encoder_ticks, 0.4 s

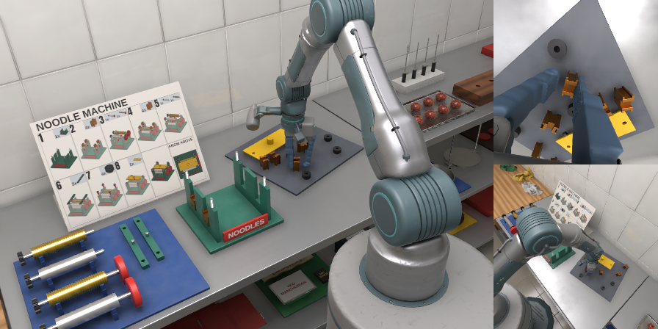R joints 24 45 98 0 36 26, 553 -238 30, 0 0 -100, 77 64 0, 28. Torso joints 233. Base. Camera -326 705 928, 62 -54 -57, -68 -73 -5
2326,2560,3168,2046,2460,2346,28,233,0,0,2048

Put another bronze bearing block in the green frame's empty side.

2326,2560,3167,2046,2461,2348,0,233,0,0,2048
